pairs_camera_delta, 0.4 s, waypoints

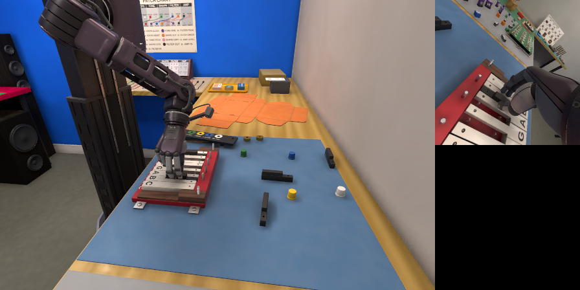R -97 68 585, 3 90 44, -19 44 -88, 16, tips 12 24 104, 20 52 106, 5 53 105, -8 35 47, -18 35 43. Base. Camera 374, -2 -89 -46

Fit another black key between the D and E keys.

position x=+8 y=-30 z=-10 rotation rx=+0.0 ry=-2.1 rz=-1.1 grip=+2 thumb thumb_x=+1 thumb_y=+0 thumb_z=+0 index index_x=+0 index_y=+2 index_z=-1 middle middle_x=+0 middle_y=+1 middle_z=+0 ring ring_x=+0 ring_y=-1 ring_z=+5 little little_x=+1 little_y=-2 little_z=+6
